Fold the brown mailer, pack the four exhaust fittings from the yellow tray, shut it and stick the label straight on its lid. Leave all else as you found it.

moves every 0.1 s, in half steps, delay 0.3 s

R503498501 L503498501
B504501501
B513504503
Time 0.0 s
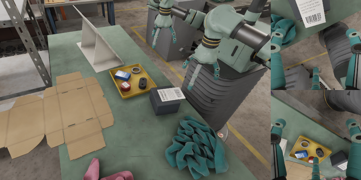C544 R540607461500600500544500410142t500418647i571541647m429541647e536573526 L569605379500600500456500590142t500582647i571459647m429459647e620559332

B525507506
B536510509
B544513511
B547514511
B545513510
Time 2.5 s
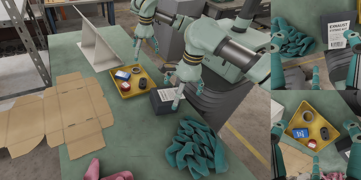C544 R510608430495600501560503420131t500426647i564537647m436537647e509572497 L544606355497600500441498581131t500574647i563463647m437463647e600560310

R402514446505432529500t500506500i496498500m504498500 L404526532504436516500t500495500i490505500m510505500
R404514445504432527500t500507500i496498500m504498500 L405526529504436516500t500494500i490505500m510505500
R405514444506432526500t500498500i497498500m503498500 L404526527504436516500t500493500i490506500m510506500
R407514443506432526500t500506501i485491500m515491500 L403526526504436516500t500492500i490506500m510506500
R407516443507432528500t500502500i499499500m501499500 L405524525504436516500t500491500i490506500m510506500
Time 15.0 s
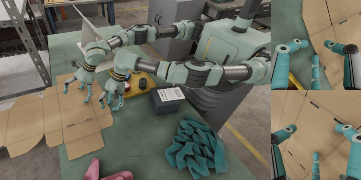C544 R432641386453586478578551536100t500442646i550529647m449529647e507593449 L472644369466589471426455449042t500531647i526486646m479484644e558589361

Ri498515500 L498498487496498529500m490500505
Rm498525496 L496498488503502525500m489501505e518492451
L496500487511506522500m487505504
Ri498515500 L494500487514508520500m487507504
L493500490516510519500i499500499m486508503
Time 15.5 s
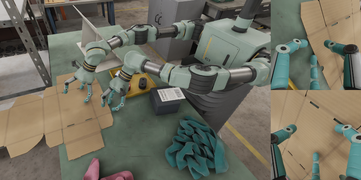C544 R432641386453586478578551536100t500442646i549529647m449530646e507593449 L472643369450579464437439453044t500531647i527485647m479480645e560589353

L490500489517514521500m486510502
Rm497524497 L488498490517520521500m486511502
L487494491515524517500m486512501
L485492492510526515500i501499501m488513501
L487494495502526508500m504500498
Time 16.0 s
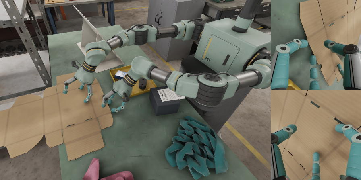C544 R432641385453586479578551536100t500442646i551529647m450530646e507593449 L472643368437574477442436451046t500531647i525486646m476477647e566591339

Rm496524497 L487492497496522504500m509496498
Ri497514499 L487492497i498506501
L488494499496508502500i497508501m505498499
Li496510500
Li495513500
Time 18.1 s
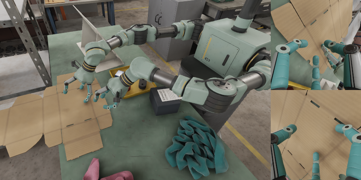C544 R432641386454586479578551536100t500442646i550529646m450529647e507593449 L466631365430571491437434459045t500531647i526485647m473485646e568588335

L505506511491498487500
L511514522484498472500
Rm495522497 L516522532480498459500
Ri495513500 L519530533482498455500
L521548530490498453500
L521564521500498455500
L509560509504498467500
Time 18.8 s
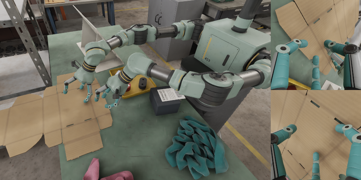C544 R432641386454586479578551536100t500442646i550529646m450529647e507593449 L468634368441580485428440464045t500531647i526485647m473485646e563584346

L493544499
L483522493498500501500
L480508492493500517500
L487504491487500529500
Ri496514500 L489502492484500535500m499500501
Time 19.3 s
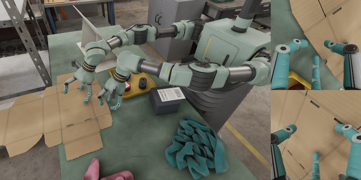C544 R432641386454586479578551536100t500442646i550529646m450529647e507593449 L470644371462591483416458464044t500531647i526485646m474485646e559587358

L492498493485500537500m499502501
Ri497514500 L495494494487500533500i500504501m498504501
L492486493491500527500m499505501
L489476492494500519500i499506500
L481466489i499507500
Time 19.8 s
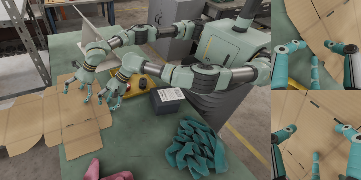C544 R432641386453586479578551536100t500442646i550529647m449528647e507593449 L469643371448582477424443468048t500531647i527480646m475480646e561587352

Ri497514500m496524496 L476458487m498510500
L467456483i498509499m498512500
L462456483i498510499m497513500
L471470487499500503500i500505499m499505500
L492484497i501499500m501498500
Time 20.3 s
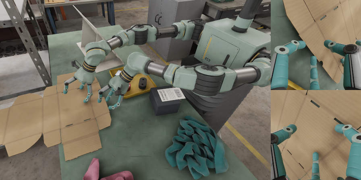C544 R432641386453586479578551536100t500442646i550529646m449528647e507593449 L468639370440576474431434470049t500531647i526479647m475477647e562584349

Rm496524497 L526506512501500497500m501496500
L554522523502500495500
L551524522m500498500
L533514513503500496500
hold
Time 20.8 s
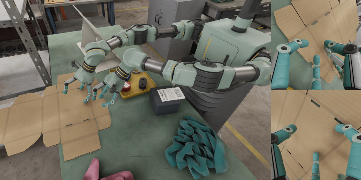C544 R432641386454586479578551536100t500442646i550529646m450529646e507593449 L465634369439575474431434470044t500531647i526486647m474486647e562582349

hold
hold
Rm496525498
L496498493496508496500t500506500i506496500m494497500
L494496479488520490500
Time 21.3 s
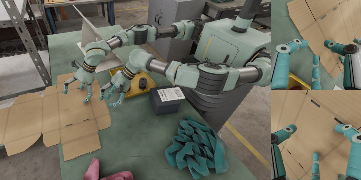C544 R432641386453586479578551536100t500442646i550529646m450529646e507593449 L471636371441576474430435470044t500531647i526485647m474485647e563581347

L492492466482530487500
Ri497514500 L491490460479536484500t500502500
L491490460478538482500
L489490461478540482500
L490492462478538482500
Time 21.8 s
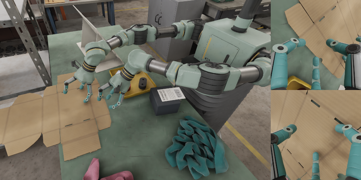C544 R432641386454586479578551536100t500442646i550529646m450529647e507593449 L470636368442578476424438482057t500536647i532482647m468482647e563581346

L490492462478538482500
L491494464478538482500
Rm495526496 L492494466478540482500
L491494469478540482500
L491494469478540482500
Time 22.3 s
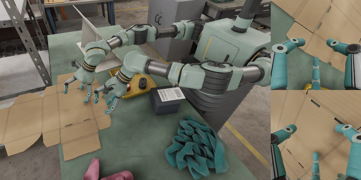C544 R432641386454586479578551536100t500442646i550529647m450529647e507593449 L468634360446582479416449516058t500537647i532482647m468482647e564579345

L491494469478538482500
L493496468478538482500
L496496469478538482500
L496498469478540482500
L497500466478540482500
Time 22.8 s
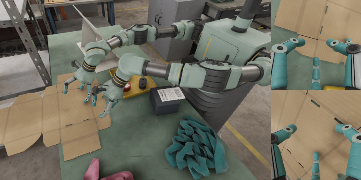C544 R432641386454586479578551536100t500442646i550529647m450529647e507593449 L467632353451585480419464547058t500537647i532482647m468482647e563578347

L497502462478540482500
L501512444480534483500
L504528418485526487500
Rm495526495 L506544417489516492500
L503554443
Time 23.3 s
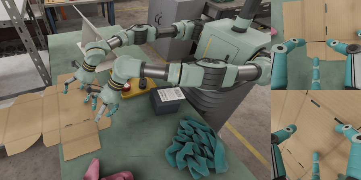C544 R432641386454586479578551536100t500442646i550529647m450529647e507593449 L466632347456587479431481570058t500537647i532482647m468482647e562579350

L498550483
L492534515503500501500
Rm495526496 L489516528509500505500
L493504521519500506500
L496500511528500511500
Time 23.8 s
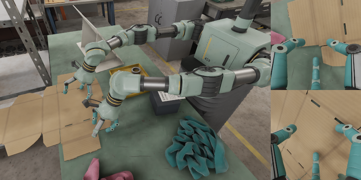C544 R432641385454586479578551536100t500442646i551529646m450529646e507593449 L467641335458588478437489577058t500537647i532482647m468482647e562586349

L500496500537500515500
L502488499539500516500m496502500
L501480497537500515500
Rm495525497 L501472502528500511500
L498462505m495504501
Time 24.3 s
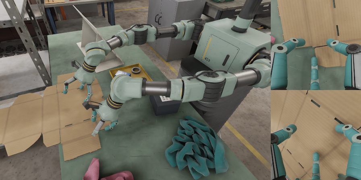C544 R432641385454586479578551536100t500442646i551529646m450530646e507593449 L466642338452588492438473574057t500537647i532482647m471478646e563588345

L495458513m495505501
L493454521m495506501
L497464513
L508478485m495507500
L516504465m494507500
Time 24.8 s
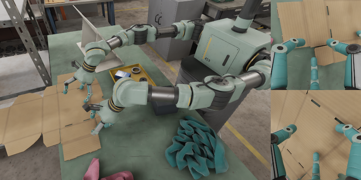C544 R432641385454586479578551536100t500442646i551529646m450530646e507593449 L465635338447585505440459569058t500537647i532482647m470477647e567587338

Ri496514500m495524497 L517532458m496505500
L512544470m501499500
L505534484
Lm503497500
hold
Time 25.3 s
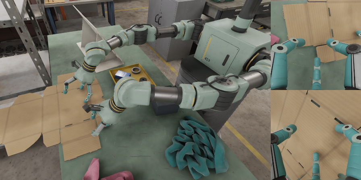C544 R432641386454586479578551536100t500442646i550529647m450530646e507593449 L467635334447585505440459569058t500537647i532482647m465484647e568587334

hold
Rm495524497 L500506504489500496500
Rm495524498 L497510508476500492500
L495514513468500489500
L496514515462500487500
Rm494523497 L495516513462498487500
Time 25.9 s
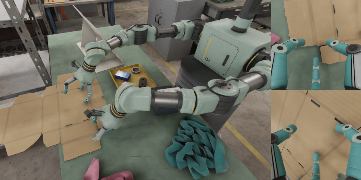C544 R432641386454586479578551536100t500442646i550529647m450530646e507593449 L468638333448585504440459569058t500537647i532482647m468481647e569588334

L495514513465500488500
L494510519479500495500
L494504523497500504500
Ri496514500 L495496521515500513500
L497490513529498519500
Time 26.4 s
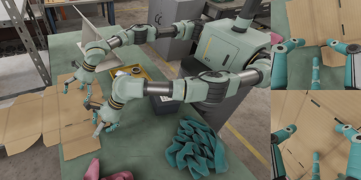C544 R432641386454586478578551536100t500442646i550529647m450529647e507593450 L467641335455587482437484576058t500537647i532482647m468481647e563586345

L501480506537498524500
L502476508537498526500m499502500
L504476521522498527500
Rm494522496 L506484535503496525500m498503500
L508498552482494522500
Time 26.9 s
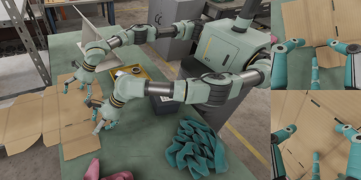C544 R432641386454586478578551536100t500442646i550529647m450530647e507593450 L466640338448585490439471573058t500537647i532482647m469479647e566586338

L507508564471494519500m499502500
L499512570470496515500
L491510572473498509500
L479504571479498504500
L476500568486498498500
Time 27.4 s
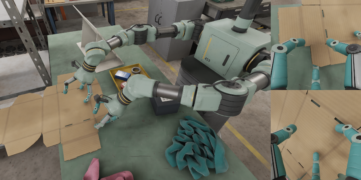C544 R432641386454586479578551536100t500442646i550529647m450529646e507593449 L467637345434575490443460572058t500537647i532482647m468481647e572584330

L478498555i495501499m500507499
Ri495513499 L486496536m501508499
Li497500500m500514499
Rm493521498 Lm500518499
Li498499500m500521499
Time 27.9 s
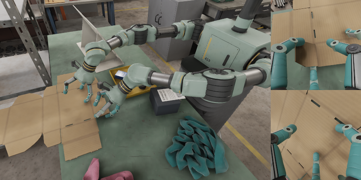C544 R432641385454586479578551536100t500442646i551529647m450530646e507593449 L464638357432570478443469576062t500537647i533482647m469470647e566582341

Lm500522499
Rm493520498 L496492511505498502500i499498500m500524499
L500482504511498504500m500526498
Ri494513500 L500472500516498505500i499497500m500528498
L497466495521498507500m500528497
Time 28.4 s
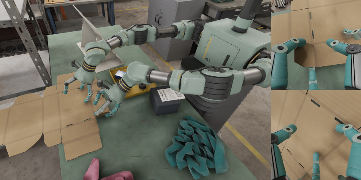C544 R432641386454586478578551537100t500442646i551529646m450530646e507593450 L464638358432570477444470577061t500537647i531483646m470468646e565581342

Rm493519499 L490464494521498507500m502527497
L483464493520498508500i500496501m503528496
L482468495514498506500i501496501m505528495
Rm492518499 L485476501m506529494
L489484505m507530493
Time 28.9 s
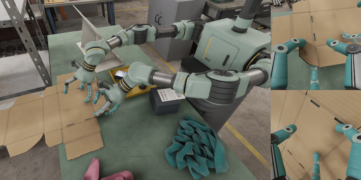C544 R432641386455586478578550537101t500442646i551529646m450531646e507593450 L464634356430570483444462574061t500537647i531483646m466473648e568581337

Ri494513500m492517499 Li500500499m505524493
Li501502499m501508497
Ri495514500m494517499 Lm499500500
Lm497496502
Ri496515500 Lm496492503
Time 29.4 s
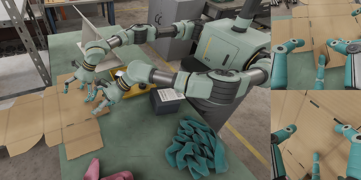C544 R432641386455586478578550536100t500442646i549528646m448530646e507593450 L462630356429569486445457572053t500537647i532480647m471504641e568581337

Lm495491504
Rm494516499 Lm494490504
Ri496515500 Lm494491503
Rm495516499 Lm495491502
Lm496493502
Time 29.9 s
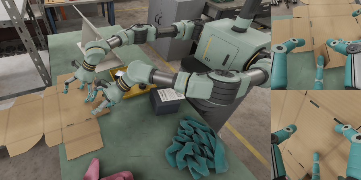C544 R432641386455586478578550537100t500442646i550528647m449530647e507593450 L462630356429569486445457571054t500537647i532481646m468496644e568581336

Ri496515499 L497502499m497494501
Rm495515499 Lm497497501
Ri497515499 Lm499498500
Lm500498500
L500502500499500498500t500498500i498501500m504499500
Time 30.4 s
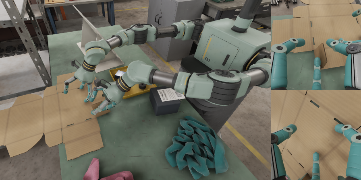C544 R432641386455586478578550537100t500442646i550529647m449530647e507593450 L462630355429569486445457571059t500537647i532481646m464484647e568581336

Ri497516499 L504506504493500490500t500495499i494503499m508502498
L510510511486502480500t500489497i487507496m515507496
Rm495514499 L512512514481504476500t500483495i480511493m521512492
L512514514479506475500t500485495i482511493m519511493
L512514510482510478500t500487496i485509494m515509494
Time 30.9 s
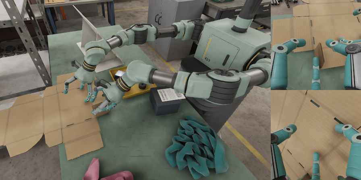C544 R432641386455586478578550537100t500442646i550529646m450530647e507593450 L463631356432571484443461573047t500532646i527484645m472484645e567580338

L510512506484512481500t500494499i494503499m506504499
Rm495514500 L509510505488514484500t500501503i504498504m496499504
L509510505488514486500t500504504i508496506m492497505
L508512503488514486500i506497505
Ri496516500m495513500 L508512503488516486500t500499501i501499502m498500502
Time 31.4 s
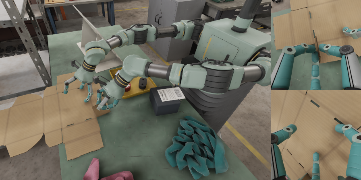C544 R432641386455586478578550537100t500442646i550529646m450530646e507593450 L466634358442578479444480580009t500516642i509494640m491493640e564578345

L508512503488516486500t500503502i504497503m495498504
L508510503488516486500t500501501i502498502m497499503
Rm495513500 L509508500490514489500t500499500i499501500m499501500
L511506499490512494500t500493497i492505496m507505496
Ri497517499 L511506499491512495500t500487495i485509492m514509492
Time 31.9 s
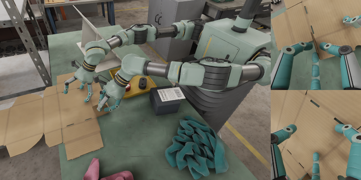C544 R432641386455586478578550537100t500442646i550529647m449530646e507593450 L468636359447582478452492587024t500520646i517490646m483489646e564577347

L510504497492512497500t500484492i480512488m519512488
Lt500487494m516510490
L504500498t500492497i492505496m508506496
Rm495512500 L503500501499502498500t500499500i499501500m500501501
Lt500499500i500501500m499500501
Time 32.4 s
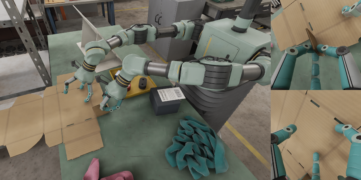C544 R432641386455586478578550537100t500442646i550529647m450530646e507593450 L470637359448583477459499591001t500511642i506496641m494495640e564576347

Lt500493496i492505495m507505495
Lt500488493i487508491m512508491
hold
Rm495512501 Lt500487494i486508491m513508492
hold
Li486509491
Ri497517499 Lt500487493i485510490m514509491
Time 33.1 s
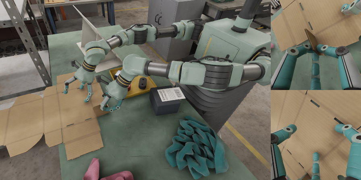C544 R432641386455586478578550537100t500442646i550529647m450530646e507593450 L470637359449583478460500592000t500510643i505496641m494496641e564576346

Rm495512500 Lt500486492m514509490
Ri497518499 L491496495t500483490i482512486m517511487
L479488490i481512485m518512486
L469480486t500482489m519512485
Rm494511499 L462480481
L456484479498500505500
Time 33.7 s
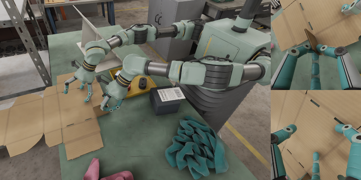C544 R432641386455586478578550537100t500442646i550529647m450529647e507593450 L469636358449583478460500592000t500509644i505496642m494495642e564576347

L453490477497500508500i481513484
L450496476494500514500
L451502477492500520500
Rm494515499 L460506482492500520500
Rm494516499 L471508487
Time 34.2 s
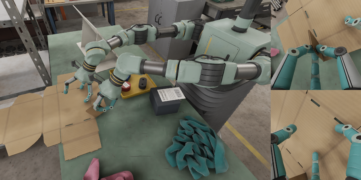C544 R432641386454586479578551538099t500442646i550529647m450527647e507593449 L463633355447582477460500592000t500508644i505495642m495495642e562579352

Ri497518499 L491506495499498503500
Rm494517499 L513504505504498489500
L530502512507498483500
Rm494518499 L539504516507500483500
L536504514505500487500
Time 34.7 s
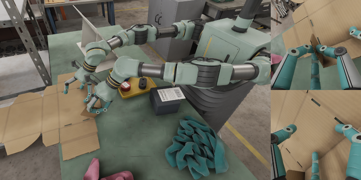C544 R432641386454586479578551537099t500442646i550529646m450526647e507593449 L457632353441576475460499592000t500508643i505495642m495495642e560582355

Rm494519498 L525502510503500492500
hold
hold
Rm493519498
hold
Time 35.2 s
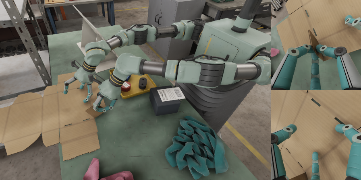C544 R432641386454586479578550537099t500442646i551529646m450527647e507593449 L463634356448582477460500592000t500509644i505495642m494495642e562578352

R506544499
R506532499m494519498
R506516499
R506500499m493520498
R508486498t500496501i501518499m490521498 L505496502
R510474502t500487500i510520497m482522495 L521498507501496497500
R509462505t500480500i520521495m474520492 L538496514503492496500
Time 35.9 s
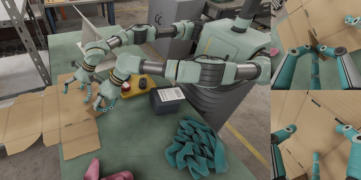C544 R431640386454587480578550537103t500442646i549534647m449533646e507592449 L463633356448583477460500591000t500508644i505495642m494495642e562577351

R509452505t500484500i523516493m476513491 L554496520503490496500
R511446499498498501500i513497500m494493502 L562494521503488496500
R521458488500496500500t500495500i503487503m506487506 L563496523502488495500
R526470476499494498500i498486505m509485508 L562496521504488494500
R533484468501492497500i499489503m505491504 L561498519504488494500
